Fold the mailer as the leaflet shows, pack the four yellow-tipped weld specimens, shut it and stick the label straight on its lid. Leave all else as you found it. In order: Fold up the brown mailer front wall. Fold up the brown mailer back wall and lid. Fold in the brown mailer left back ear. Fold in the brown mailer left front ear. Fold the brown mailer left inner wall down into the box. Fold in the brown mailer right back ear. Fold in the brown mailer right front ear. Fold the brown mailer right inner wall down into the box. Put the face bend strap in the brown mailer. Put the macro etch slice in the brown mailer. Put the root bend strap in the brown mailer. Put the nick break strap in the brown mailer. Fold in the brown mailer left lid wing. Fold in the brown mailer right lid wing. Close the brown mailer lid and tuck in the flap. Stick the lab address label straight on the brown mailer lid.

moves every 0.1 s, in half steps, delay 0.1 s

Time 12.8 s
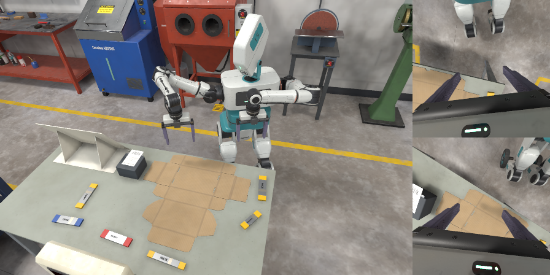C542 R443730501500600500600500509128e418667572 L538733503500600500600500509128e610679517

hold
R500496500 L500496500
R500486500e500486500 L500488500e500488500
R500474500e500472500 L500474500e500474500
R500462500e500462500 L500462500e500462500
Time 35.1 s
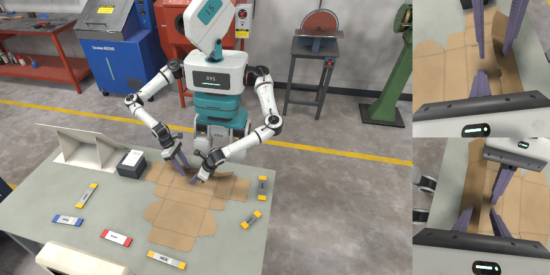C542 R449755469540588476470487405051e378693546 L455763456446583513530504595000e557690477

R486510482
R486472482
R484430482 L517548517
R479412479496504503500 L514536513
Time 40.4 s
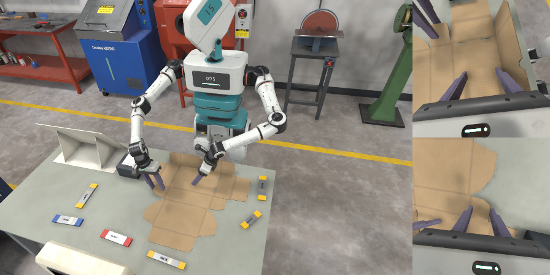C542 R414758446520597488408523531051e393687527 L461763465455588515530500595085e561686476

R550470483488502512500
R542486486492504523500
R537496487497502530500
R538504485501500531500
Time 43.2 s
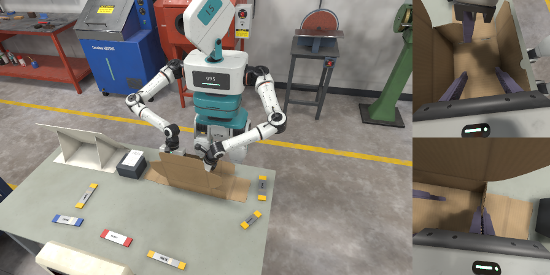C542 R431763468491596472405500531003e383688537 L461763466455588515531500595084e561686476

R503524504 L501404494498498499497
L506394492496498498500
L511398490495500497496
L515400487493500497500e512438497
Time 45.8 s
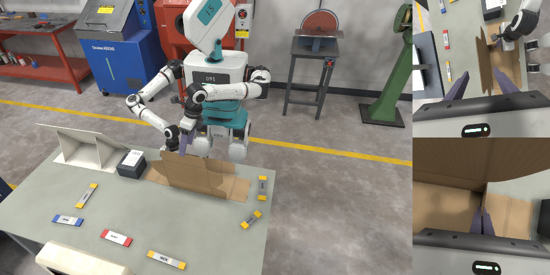C542 R431763467491596472405500530002e383688537 L458684439474596494530514594075e537641479

hold
hold
R502524505503500499490 L498538495
L497574492500502500500
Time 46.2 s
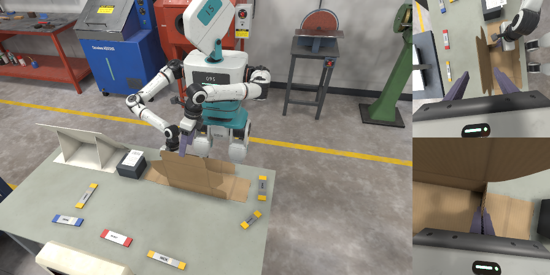C542 R431763467491596472405500530002e383688537 L457685439473596494530514594075e537642479

L497590492
L497582492500502500460
L496552494500502500460
L498518495502500501460
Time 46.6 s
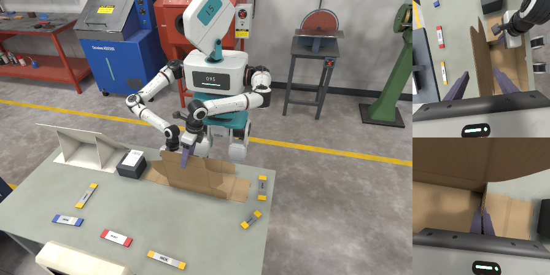C542 R431763467491596472405500531002e383688537 L457703437474596495532514594075e540650476

L498502495500500500460
L498502495500500500460
L498502495500500500465
hold
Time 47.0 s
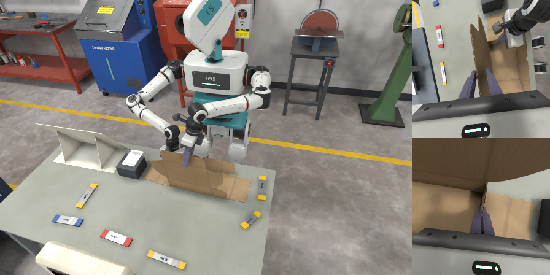C542 R431763467491596472405500531002e383688537 L457703437473596495531514594018e539651476

hold
L496502489497500501500
L487510465487500505500
L480520438476500509500
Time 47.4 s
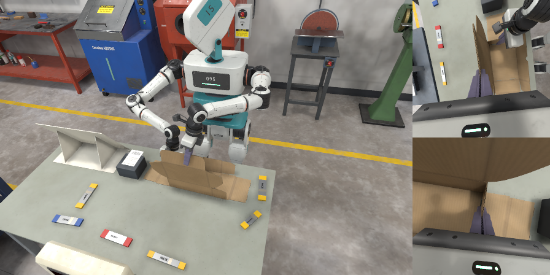C542 R431763467491596472405500531002e383688537 L456704436473596494532514594002e539651476

L476532429471500511500
L478542430469500510500
L480548438471500511500
L482556443472498509500
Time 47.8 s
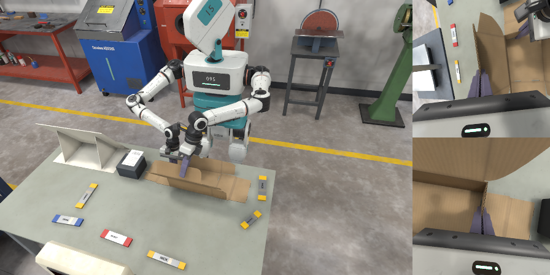C542 R431763467491596472405500531002e383689537 L452710422467591476530535589002e539655475

L485560451474498508500
L491556463479500508540
L506520487496500500540
L522480510513498495540
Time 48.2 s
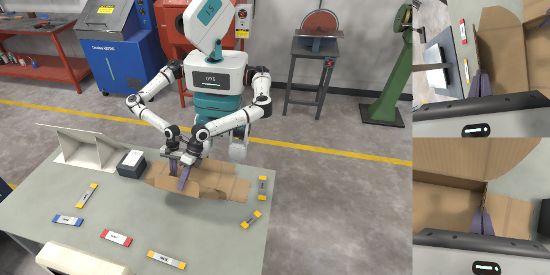C542 R431763467491596472405500531002e383689537 L449721414461583461528551581002e542661474

L527456523523500493540
L529456527524500491528
L539458520521500492500
L553466509518500495500
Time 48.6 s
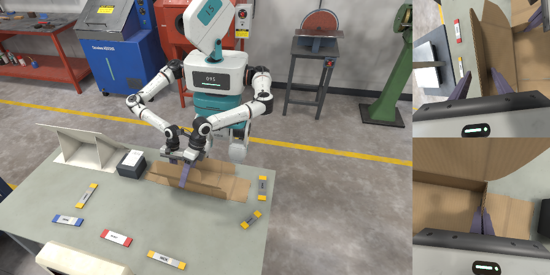C542 R431763467491596472405500531002e383689537 L456712419466590473530537588059e543657474

L573478495512500497500
L588488482e564490499
L595494476503500499500e572490503
L595498476504496500460e570496506
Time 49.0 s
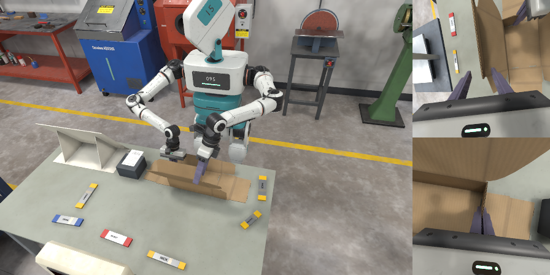C542 R431763467491596472405500531002e383688537 L473707417468592480530530590059e552654474

L592508479516472508460e564510505
L587516483528446515460
L585526484534432518500
L578534488534430518460
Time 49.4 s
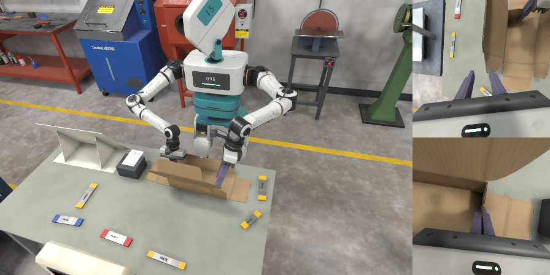C542 R431763467491596472405500531002e383689537 L493709413466592484502518598030e567655475

L558556498533432515500
L538576509531432514500
L524592515529432514500
L517598517529432514500
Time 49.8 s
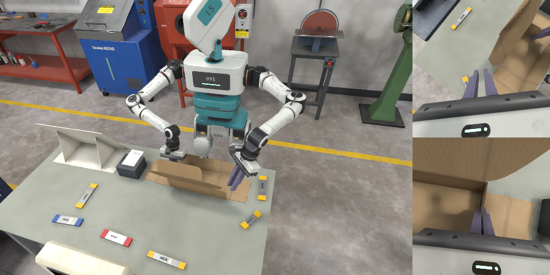C542 R431763467491596472405500531002e383689537 L504722414462592487452492587005e578662478

L505598518530434512500
L491598515528436511500
L475594515526438510500
L461584517522444510500e483524494
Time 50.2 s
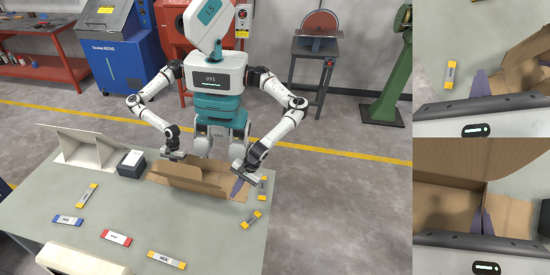C542 R431763467491596472405500531002e383689537 L504743418460591487418471550000e583670479

L440564525513466506500
L428542535
L466520550500498496500
L512502565497500492500
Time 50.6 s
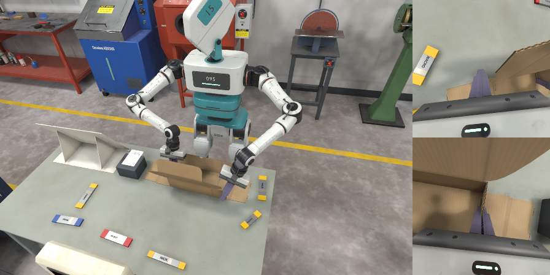C542 R431763467491596472405500531002e383688537 L492755425460591486411465530000e577674477

L518496575496500489500
L497498578498500490500
L469498571498500490500
L449500558499500488500e457482482
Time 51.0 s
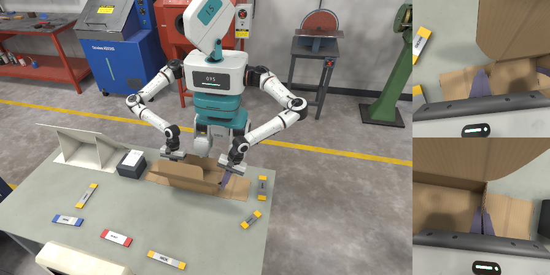C542 R431763467492596472405500530002e383688537 L493754440467593483409473530000e583671479

L429500538499502488500
L421502514499502488500
L420504487500500491500
L429506469499500493500
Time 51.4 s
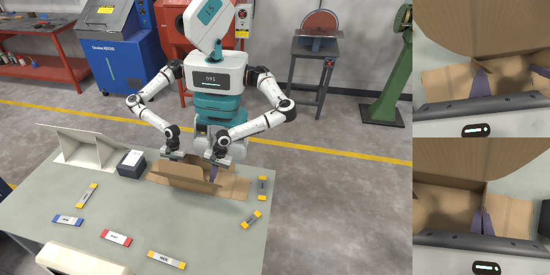C542 R431763467492596472405500530002e383688537 L479754447475595481407481531000e569668475

L456504475498500495500
hold
hold
hold
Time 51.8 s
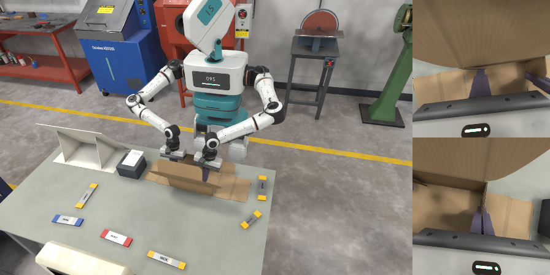C542 R431763467491596472405500531002e383688537 L471754444478596481406485531000e556669473

hold
hold
L505496498499500502500
L532470508500500504500
L561442526503500508500
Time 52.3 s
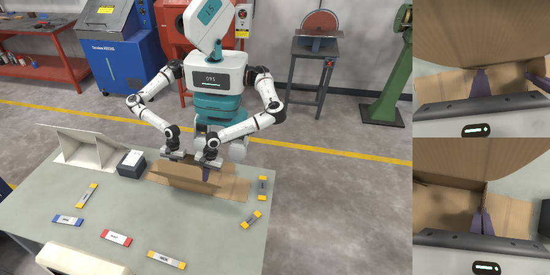C542 R431763467491596472405500531002e383688537 L472753444477595481406484531000e557669473

L576434540506500505500
L577446552509502500500e586464525
L574470572513502491500
L572492591516502485500
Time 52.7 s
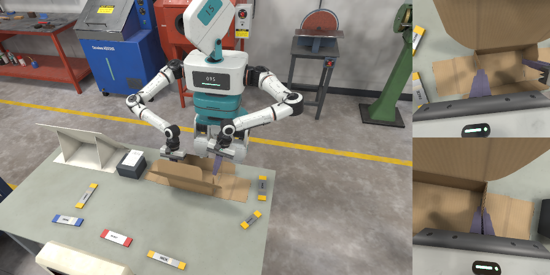C542 R431763467491596472405500531002e383689537 L488740453474595484407480531000e576662477

L571502599517504482500
L570504601519504482500
L570512597519502482500e530492516
L564528585517502482500
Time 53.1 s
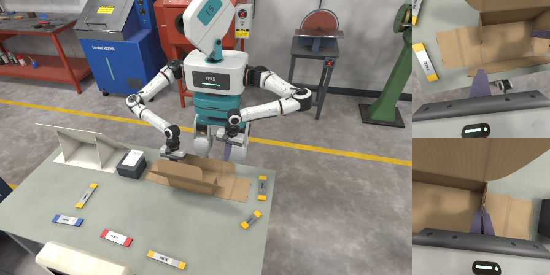C542 R431763467491596472405500531002e383689537 L503740475485599496406487531000e586660481

L536564541512502488500
L509592491
L495586454
L489558433
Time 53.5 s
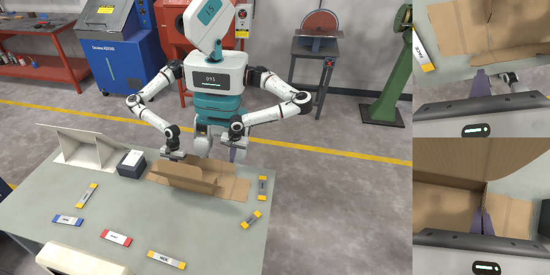C542 R431763467491596472405500531002e383689537 L510754480492600503405492532000e587664481

L478518419
L465492415e457496480
L442492431e434494476
L417492450e418498473
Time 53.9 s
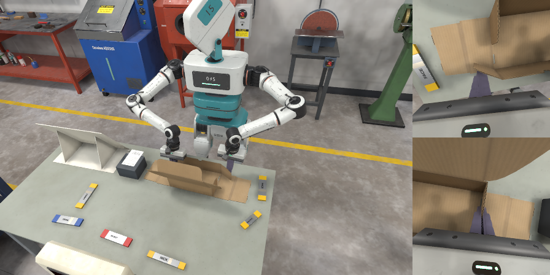C542 R431763467491596472405500531002e383689537 L504757464492600504405492532000e580667478

L407502485
L409516519
L427526552
L452530570
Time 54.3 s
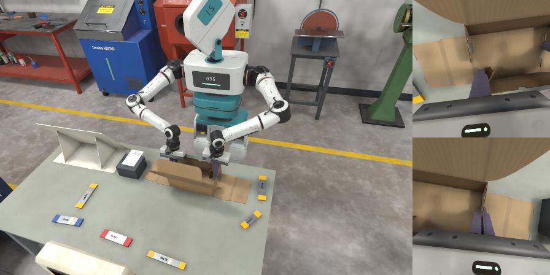C542 R431763467491596472405500531002e383689537 L485758463493600503405492531000e562668474

L473532558
R500524504 L492522523
hold
L504494497
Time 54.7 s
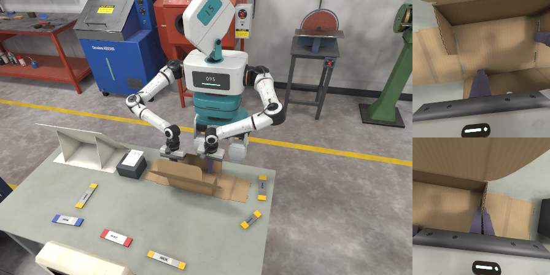C542 R431763467491596472405500531002e383689537 L480762472492600502405492532000e556670473

L515452487
L530408474
L548392469
L563404465501500498540e566446515
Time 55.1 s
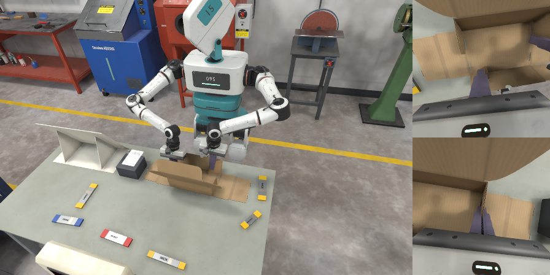C542 R431763467491596472405500531002e383689537 L485748468492600502405492532000e561665474

L574448451501500498540
L581490434502500501540
L588512426502500501540
L586514425500500500540
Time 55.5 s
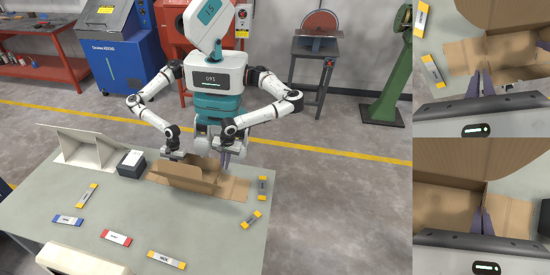C542 R431763467491596472405500531002e383689537 L502739457491600503405491531021e576659477

L585516427501500498500
L581522432
L557546449500500500500
L531566471
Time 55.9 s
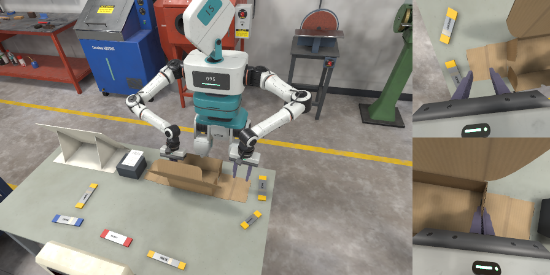C542 R431763467491596472405500531002e383689537 L519743442491600503406491531050e586662481

L514556484
L506532492
L502514496
hold
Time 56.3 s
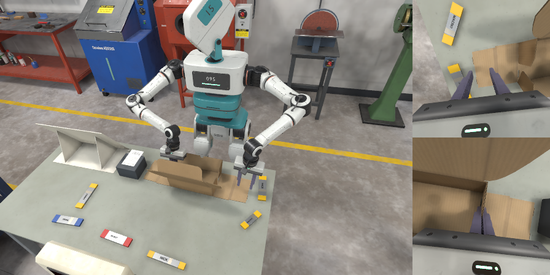C542 R431763467491596472405500531002e383689537 L522753439491600503406491532050e586667481

hold
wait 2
Le499492497
L498500499
hold
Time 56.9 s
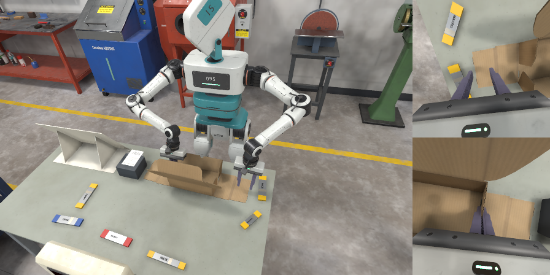C542 R431763467491596472405500531002e383688537 L522753440491600503406491531050e586667481

hold
hold
L502532501503510499500
L504562502505518498500
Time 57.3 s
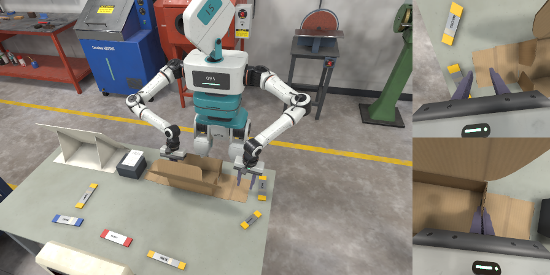C542 R431763467491596472405500531002e383688537 L522753440491600503406491532050e586666481

L502562501505514498500
L498542499
L491522500
L483508503
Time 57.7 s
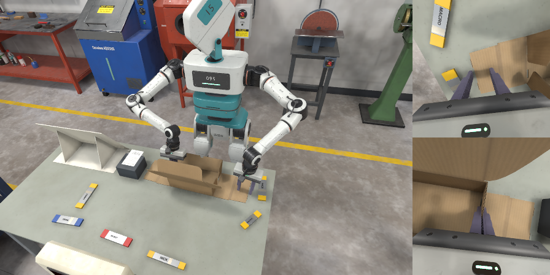C542 R431763467491596472405500531002e383688537 L523764440493600507409491540050e583672479

L476504504
L475502506
L480500506
L480494504
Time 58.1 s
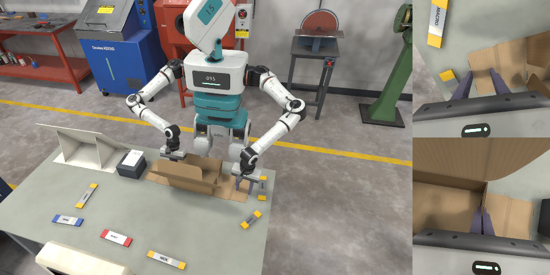C542 R431763467491596472405500531002e383688537 L521764441495600506408493539052e581672479

L480484504
L480474504
L478464505
L472456507
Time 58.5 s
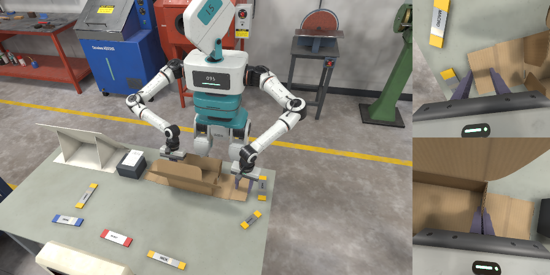C542 R431763467491596472405500531002e383688537 L520761441495600506408493539051e581671479

L465454508
L467462509
L502494496499498511500
L546530482499492513500
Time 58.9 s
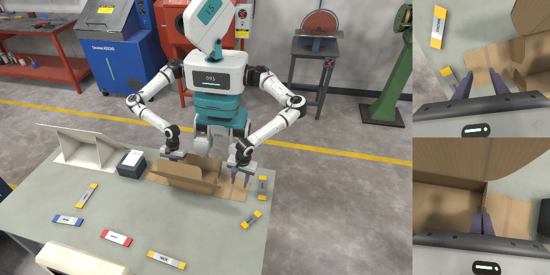C542 R431763467491596472405500531002e383688537 L515752442493600506409491540050e580667478

L542552482502488514500
L509556491505488513500
L484538501503492508500
L478510505499498506500e498498499
